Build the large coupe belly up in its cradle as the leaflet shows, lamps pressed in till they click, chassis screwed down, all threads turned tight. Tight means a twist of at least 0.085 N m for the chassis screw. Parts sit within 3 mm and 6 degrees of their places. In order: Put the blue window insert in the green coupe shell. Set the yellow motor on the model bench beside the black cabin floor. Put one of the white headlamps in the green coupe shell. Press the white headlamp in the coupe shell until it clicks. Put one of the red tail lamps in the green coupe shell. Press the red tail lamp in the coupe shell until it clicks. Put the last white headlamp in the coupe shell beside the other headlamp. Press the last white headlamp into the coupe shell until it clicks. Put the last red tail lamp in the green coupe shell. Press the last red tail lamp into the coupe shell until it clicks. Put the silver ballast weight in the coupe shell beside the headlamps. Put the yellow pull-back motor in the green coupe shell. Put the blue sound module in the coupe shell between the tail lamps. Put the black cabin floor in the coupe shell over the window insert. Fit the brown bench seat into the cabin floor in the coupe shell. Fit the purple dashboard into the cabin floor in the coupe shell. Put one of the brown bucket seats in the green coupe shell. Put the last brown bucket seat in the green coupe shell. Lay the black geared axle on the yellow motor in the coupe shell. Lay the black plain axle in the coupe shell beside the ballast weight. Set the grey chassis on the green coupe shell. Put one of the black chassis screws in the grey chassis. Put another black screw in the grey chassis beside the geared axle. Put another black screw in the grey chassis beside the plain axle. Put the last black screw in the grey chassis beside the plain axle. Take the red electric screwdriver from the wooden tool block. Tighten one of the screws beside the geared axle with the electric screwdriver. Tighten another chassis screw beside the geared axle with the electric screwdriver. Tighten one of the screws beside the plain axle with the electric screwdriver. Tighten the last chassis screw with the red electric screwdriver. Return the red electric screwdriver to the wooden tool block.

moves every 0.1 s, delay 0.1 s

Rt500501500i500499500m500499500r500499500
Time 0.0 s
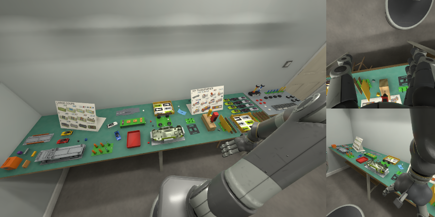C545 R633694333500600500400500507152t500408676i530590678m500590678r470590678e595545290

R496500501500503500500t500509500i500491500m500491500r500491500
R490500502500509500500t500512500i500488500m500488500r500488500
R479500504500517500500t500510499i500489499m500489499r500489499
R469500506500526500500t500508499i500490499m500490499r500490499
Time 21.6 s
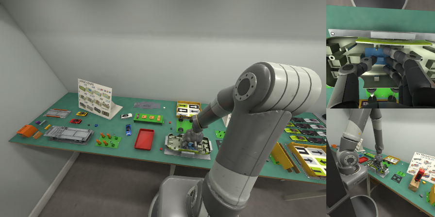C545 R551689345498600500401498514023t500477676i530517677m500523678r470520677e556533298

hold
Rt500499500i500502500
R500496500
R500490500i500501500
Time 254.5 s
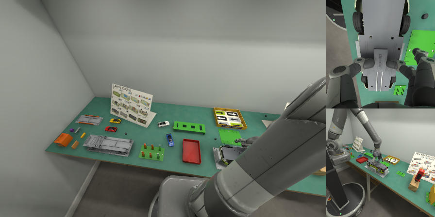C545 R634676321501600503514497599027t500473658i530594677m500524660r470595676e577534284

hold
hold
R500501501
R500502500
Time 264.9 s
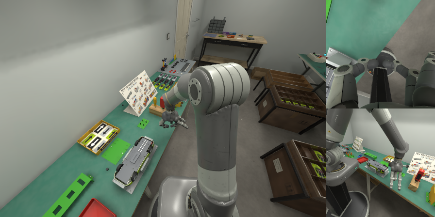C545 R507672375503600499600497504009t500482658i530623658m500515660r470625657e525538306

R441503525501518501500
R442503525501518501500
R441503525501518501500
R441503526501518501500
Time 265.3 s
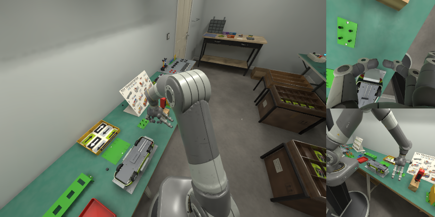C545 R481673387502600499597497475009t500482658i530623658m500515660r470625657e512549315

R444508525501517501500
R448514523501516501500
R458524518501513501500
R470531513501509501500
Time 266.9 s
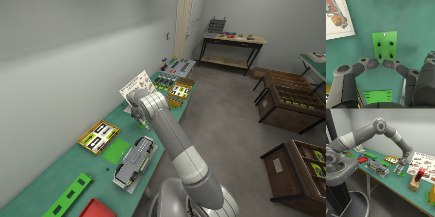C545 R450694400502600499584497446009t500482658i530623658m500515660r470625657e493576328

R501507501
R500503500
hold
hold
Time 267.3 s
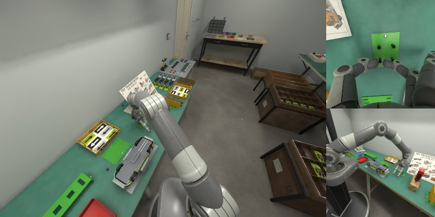C545 R450697400502600499584498446009t500482658i530623658m500515660r470625657e492577328

Rt500505500m500496500
Rm500495500
Rt500505500m500495500
Rt500504500m500495500
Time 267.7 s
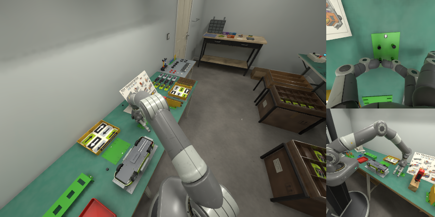C545 R450697400502600499584498446002t500486658i530623658m500511661r470625657e492577328

Rt500500499i500501499m500498499
Rt500502498i500499500m500495497r500496503
Rt500502497i500497503m500495496r500493506
Rt500504498i500496503m500494497r500492506
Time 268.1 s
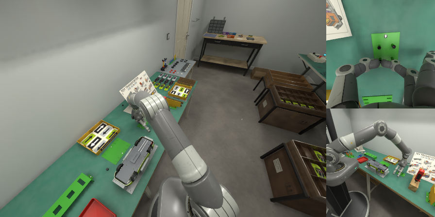C545 R450697400502600499584498446001t500486658i530619662m500511660r470621660e492577328

Ri500496503m500493497r500492506
Rt500505497i500494504m500493496r500492506
Ri500492506m500492496r500492505
R500499500i500492505r500492505
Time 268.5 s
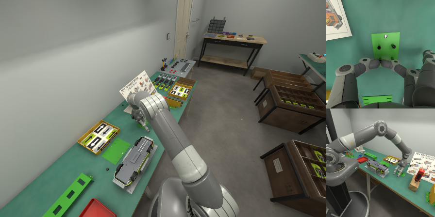C545 R450697400502600499584498446001t500486658i530613666m500511660r470611667e492577328

R500493500i500492505r500492505
R500484500i500492505r500492505
R501472499i500492505r500492504
R502462496i500493504r500491504
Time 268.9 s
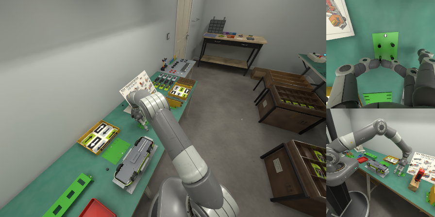C545 R450690400502600499584498446001t500486658i530603673m500511660r470601673e493573326

R505457489500499500500
R510458478
R516468463499498500500
R521480450499497500500
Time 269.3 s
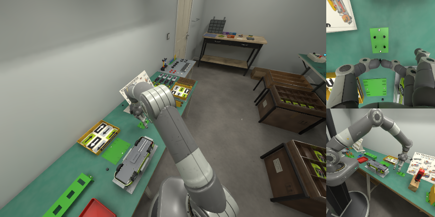C545 R454673391501600500585499448001t500486658i530599675m500511660r470595675e499557316

R525491443499497499500
R527497439499497499500
R527500438499497499500
R527501439499497499500
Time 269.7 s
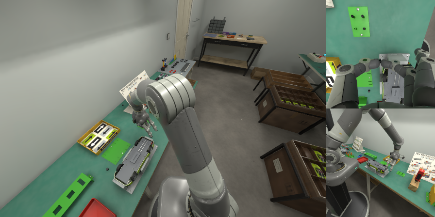C545 R466671364501600500588499452001t500486658i530599675m500511660r470595675e508540300

R525505443499497499500
R521509451499497499500
R514510466
R508509482
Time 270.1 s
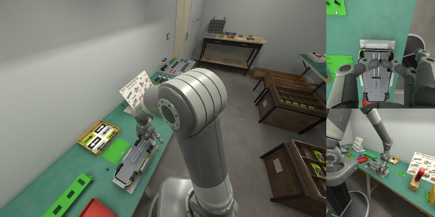C545 R475674344502600500590499455001t500486658i530599675m500511660r470595675e514533289

R503506493
hold
hold
hold
hold
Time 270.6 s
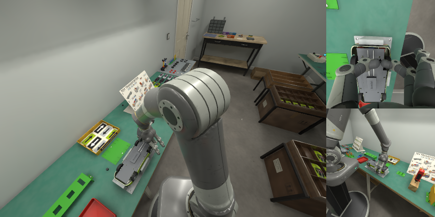C545 R476675341502600499589498455001t500486658i530599675m500511660r470595675e514533288

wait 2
R500502501501499501500
R500504501502499502500
R500505501502500502500
R500505501
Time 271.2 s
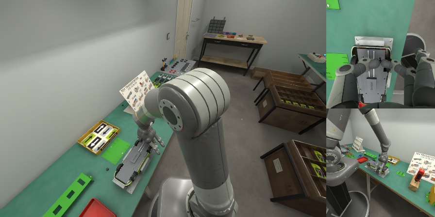C545 R476677342500600501590501456001t500486658i530599675m500511660r470595675e514533289

R500505500501500500500
R500503500e502501503
hold
hold
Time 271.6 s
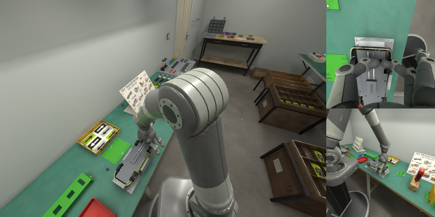C545 R476678342500600502590501456001t500486658i530599675m500510660r470595675e514534290

hold
Rt500503499m500496498
Rt500499500m500499500
Rt500498500m500502500
Rt500497500m500503500
Rt500497500i500502499m500505500r500502499
Ri500513492r500514493
Ri500519488r500517491
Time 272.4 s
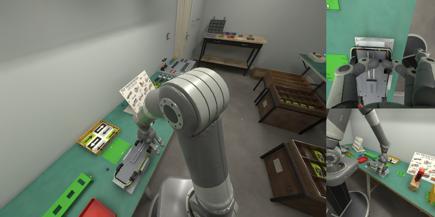C545 R476678342500600502590501456007t500483658i530600674m500514661r470596675e515534290

Ri500519487r500520488
Ri500512490r500516489
Ri500507494r500511491
Ri500505496m500500499r500506495
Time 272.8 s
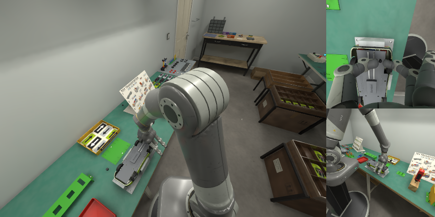C545 R476678342500600502590501456009t500483658i530620661m500516661r470621661e514534290

Rr500503497
Ri500503497
R500497500
R500491501r500504497
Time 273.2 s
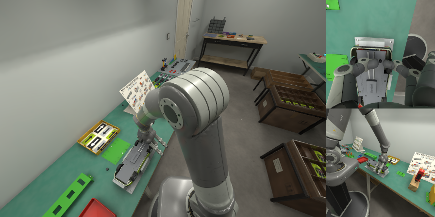C545 R476678342500600502590501456009t500483658i530624658m500515660r470622659e515533290

R498486508
R494484520500501500500r500502498
R489488535499502500500
R485496550499503500500
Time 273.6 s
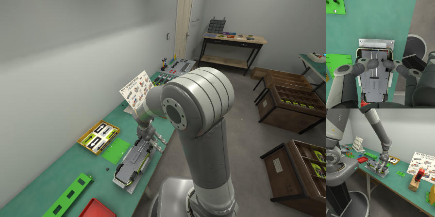C545 R473672349500600502589501455009t500483658i530624657m500515660r470625657e514534292

R483502559499504499500
R481504561499504499500
R481504561500503500500
R482504561500503501500
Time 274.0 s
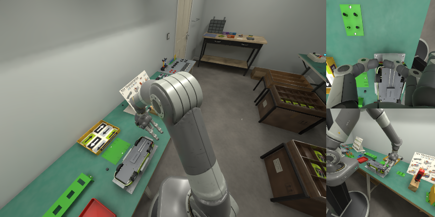C545 R466672374502600500587498450009t500483658i530624657m500515660r470625657e505547308

R482507560500503501500
R482512558500503500500
R485520550501503500500
R489529538501502501500
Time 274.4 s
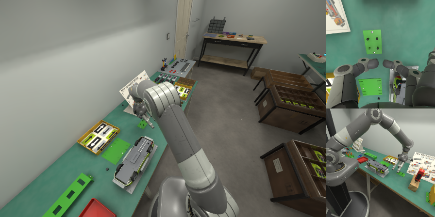C545 R458677400502600498584497446009t500483658i530624657m500515660r470625657e498567325

R492530523501502501500
R496523511
R499513504
R500505501
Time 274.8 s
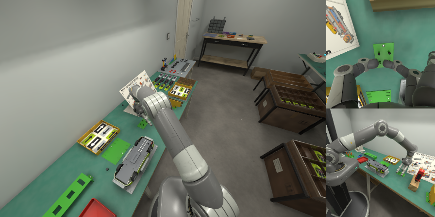C545 R455688409502600498583497444009t500483658i530624657m500515660r470625657e495578331

hold
hold
hold
hold
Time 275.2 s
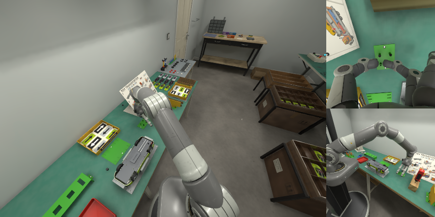C545 R455689409502600499583498444009t500483658i530624657m500515660r470625657e495578331

R500505500500501500500
R499511500500502500500
R499517500500502500500
R499519500500502500500
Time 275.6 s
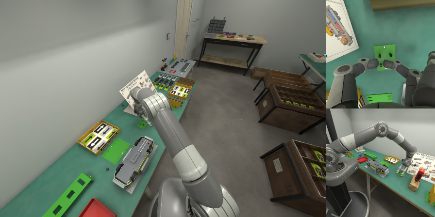C545 R454692409502600499582498443009t500483658i530624657m500515660r470625657e494580331

R499514500
R500507500
hold
hold
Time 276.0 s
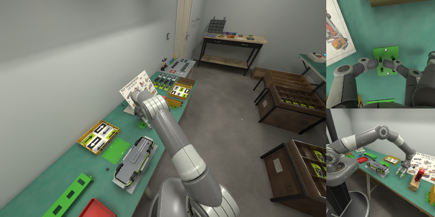C545 R454697409502600499581498442009t500483658i530624657m500515660r470625657e494582332

R500500500
Rt500504500m500496500
Rt500505500
Rt500505500m500495500
Rt500504500m500495500
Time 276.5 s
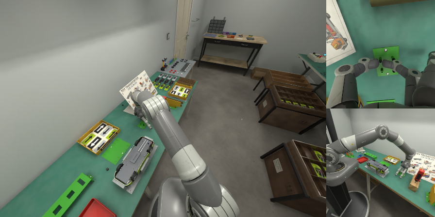C545 R454697409502600499581498442003t500486658i530624657m500512660r470625657e494582332

Rt500500499m500499499
Rt500501498i500497503m500496497r500496503
Ri500493506m500496497r500493506
Rt500503498i500493506m500495498r500493506
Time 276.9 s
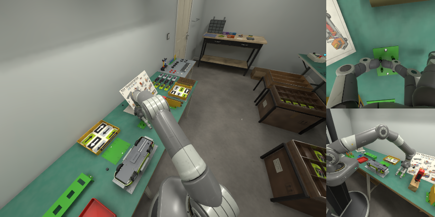C545 R454697409502600499581498442002t500486658i530623658m500511660r470622659e494582332

Rt500504498i500493506m500494498r500492506
Ri500492506m500494497r500492506
Rt500505497i500492506m500493496r500492506
R500499500r500492505
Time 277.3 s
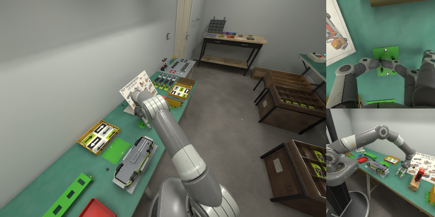C545 R454697409502600499581498442002t500486658i530613666m500511660r470613666e494582332

R500493500i500494504r500492505
R500485500r500492505e505491498
R501473499r500492504
R501463497500499500500i500497501
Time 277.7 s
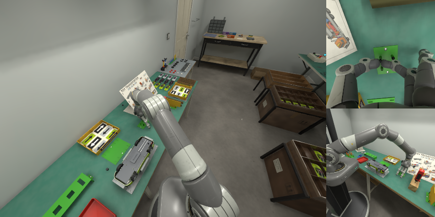C545 R454693409502600499581498442001t500486658i530607671m500511660r470603673e495578331

R501457489500494500500
R503458478500487500500i500496502r500496502
R506467463499479500500i500494503r500496502
R508479449499471499500
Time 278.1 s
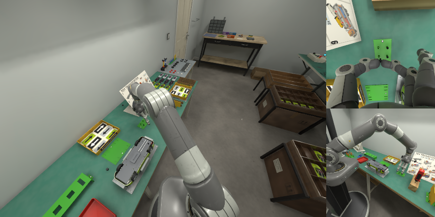C545 R455675402501600500589499454001t500486658i530603673m500511660r470597675e500562322

R509490440500466499500i500495502
R510497436499464500500i500496502
R510500435499463499500
R510501436499463499500
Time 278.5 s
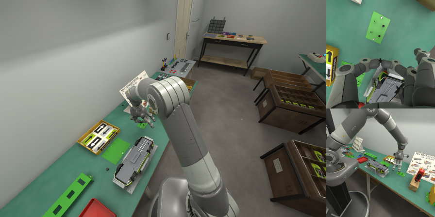C545 R460671376501600501600499505001t500486658i530597676m500511660r470595676e508545307

R509505439499466499500e519479476
R509508448499471499500
R506510466499481500500
R502510482499490500500
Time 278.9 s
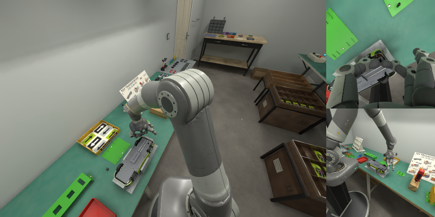C545 R463673351501600502586498551001t500486658i530596676m500511659r470595676e514537298

R501506493
hold
R500500500499500500500
R500500500
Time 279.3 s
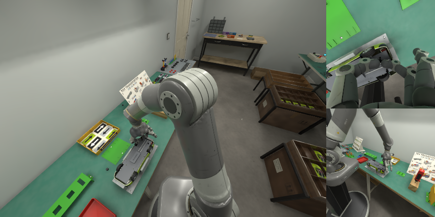C545 R464675348501600501583498556001t500486658i530596676m500511659r470595676e514537298

hold
hold
hold
R500502500499500502500
R500505500499500504500
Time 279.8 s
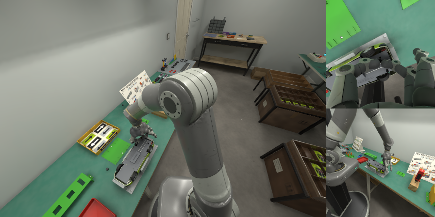C545 R464675348501600501583499556001t500486658i530596676m500511659r470595676e515537299

R501506499
R501505499500500502500
R500503500
R500502501
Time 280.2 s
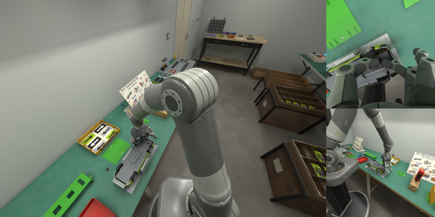C545 R464678348497600500583503556001t500486658i530596676m500511659r470595676e515538300

R500502500
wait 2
Rt500503499m500496499
Rt500501500m500499500
Rt500498500m500502500
Rt500497500m500503500
hold
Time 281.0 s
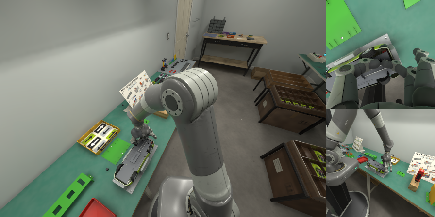C545 R464678348497600500583503556003t500486658i530596676m500512660r470595676e515538300

Rt500498500i500512494m500502500r500512494
Ri500517490r500517491
Rt500499500i500520487r500520487
Ri500515490r500515490
